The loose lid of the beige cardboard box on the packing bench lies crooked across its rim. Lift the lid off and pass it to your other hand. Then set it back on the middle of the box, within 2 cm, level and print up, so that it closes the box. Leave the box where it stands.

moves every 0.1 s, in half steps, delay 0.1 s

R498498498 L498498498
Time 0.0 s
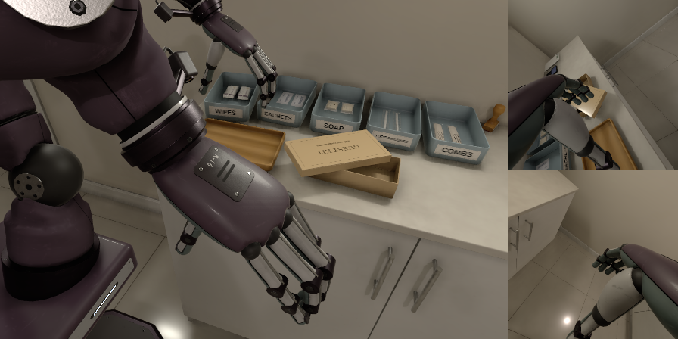C539 R498572301500600500595500467114t515476637i521609641m504609641r487610636l472611618e395514260 L490578407500600500405500533114t515524637i521391641m504391641r487390636l472389618e378521395

Lt500501499i500498499
Lt500507496i500491495m500495497r500498499l500499500
Lt500515491i500484490m500486492r500491495l499494497
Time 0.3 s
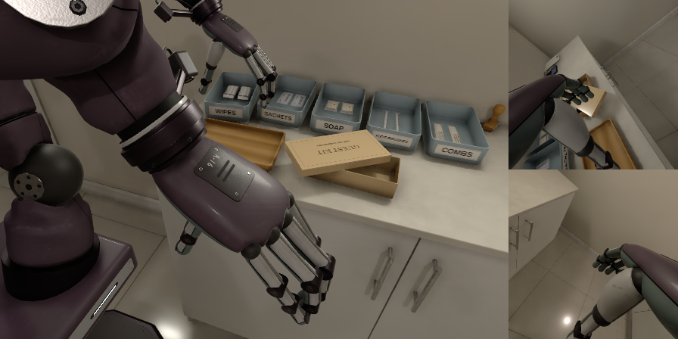C539 R498572301500600500595500467114t515476637i521609641m504609641r487610636l472611618e395514260 L490578407500600500405500533114t515525637i521390640m504391640r487390636l472389618e378521395

Lt500519488i500482487m500482488r500487491l499490493
Lt500517487i500489491m500482487r500484489l498485489
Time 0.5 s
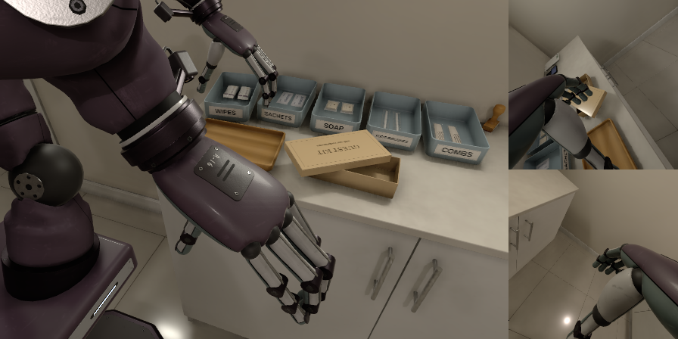C539 R498572301500600500595500467114t515476637i521609641m504609641r487610636l472611618e395514260 L490578407500600500405500533114t515535632i521379634m504382635r487385633l472386617e378521395

Li500491492m500488490r500484488l498484487
hold
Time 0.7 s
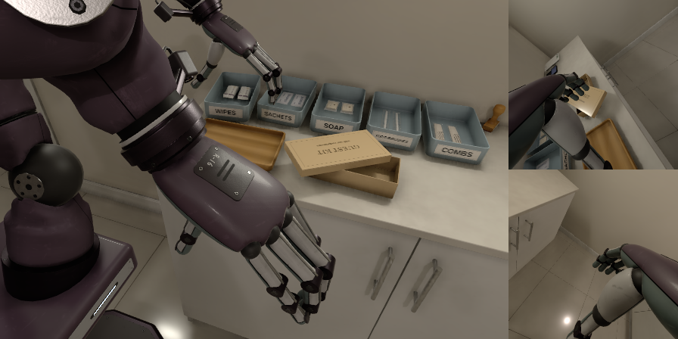C539 R498572301500600500595500467114t515476637i521609641m504609641r487610636l472611618e395514260 L490578407500600500405500533114t515546623i521372627m504370627r487375626l470376609e378521395

Lt500501498i500496497r500494495l499493493
Rt500501500i500499500m500499500r500499500l500499500
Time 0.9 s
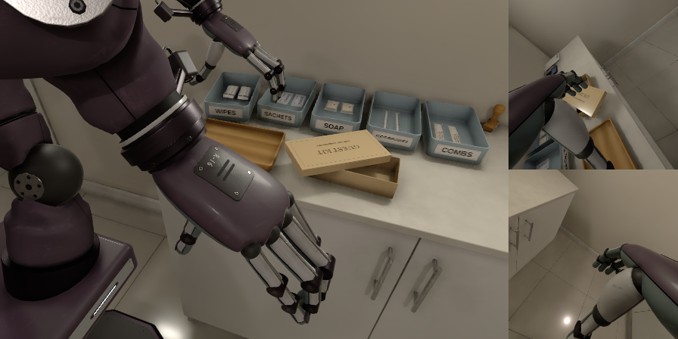C539 R498572301500600500595500467114t515476637i521609641m504609641r487610636l472611618e395514260 L490578407500600500405500533114t515548621i521368624m504367623r487367620l469369603e378521395

R501502504502498498500t500511502i500488500m500488500r500488500l501490503 L502498498500496500500
R502508514503494493500 L508498499502492500500
